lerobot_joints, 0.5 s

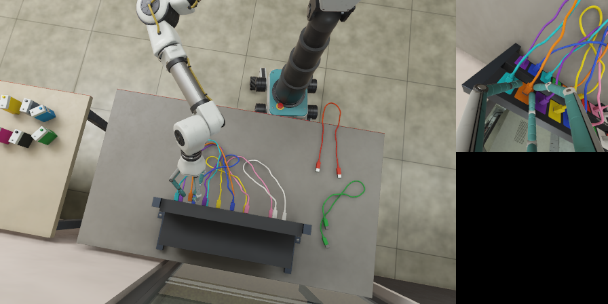R joints 42 67 -55 103 49 -59 -47, 657 -456 180, 53 -5 -85, 7 100 -1, 22, tips 0 -31 199, 10 5 199, -10 6 200. Torso joints 542. Base. Camera 713 -331 1218, -20 -1 -98, -3 100 0
{"j1.pos": 42.0, "j2.pos": 67.1, "j3.pos": -55.4, "j4.pos": 103.4, "j5.pos": 48.6, "j6.pos": -58.8, "j7.pos": -47.0, "grip.pos": 13, "thumb_x.pos": 0.0, "thumb_y.pos": -30.7, "thumb_z.pos": 199.3, "index_x.pos": 9.8, "index_y.pos": 4.8, "index_z.pos": 199.0, "middle_x.pos": -9.6, "middle_y.pos": 5.6, "middle_z.pos": 199.6, "t1.pos": 542.3, "forward.pos": 0.0, "left.pos": 0.0, "turn_left.pos": 0.0}

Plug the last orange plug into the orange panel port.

{"j1.pos": 37.0, "j2.pos": 69.1, "j3.pos": -55.0, "j4.pos": 107.6, "j5.pos": 39.5, "j6.pos": -56.6, "j7.pos": -36.1, "grip.pos": 13, "thumb_x.pos": 0.0, "thumb_y.pos": -30.4, "thumb_z.pos": 199.2, "index_x.pos": 9.9, "index_y.pos": 4.9, "index_z.pos": 199.1, "middle_x.pos": -9.7, "middle_y.pos": 5.2, "middle_z.pos": 199.6, "t1.pos": 542.3, "forward.pos": 0.2, "left.pos": 0.0, "turn_left.pos": 0.0}
